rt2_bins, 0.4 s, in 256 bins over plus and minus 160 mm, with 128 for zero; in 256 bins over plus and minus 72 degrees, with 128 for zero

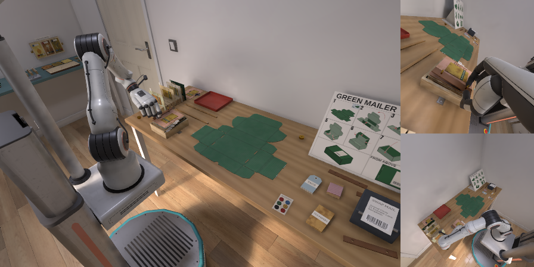R 434 253 75, 4 -16 -99, -6 -99 16, 4, tips 24 48 155, 26 83 157, 9 64 89, -15 61 79, -31 60 72. Base. Camera -144 -701 749, 55 58 -60, 66 -74 -10

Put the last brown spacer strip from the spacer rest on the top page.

0 128 128 125 123 129 128 255 127 123 130 127 132 131 128 128 128 128 128 128 128 128 128 128 128 128
